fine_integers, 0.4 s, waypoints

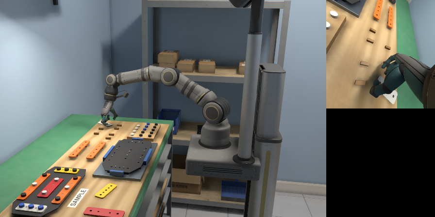R 588 -99 38, -18 -26 -95, 49 82 -31, 24, tips 14 14 90, 13 65 91, 5 36 62. Base. Camera 73 1431 608, 15 -94 -30, -99 -16 1
58757,-9878,3757,-8017,-28958,4578,2444,1357,1361,9036,1341,6482,9107,499,3648,6199,0,0,0

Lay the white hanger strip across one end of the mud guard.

60510,-10897,5294,-8436,-29750,2037,2450,1323,1310,9039,1330,6561,9138,565,3704,6276,-5,5,0
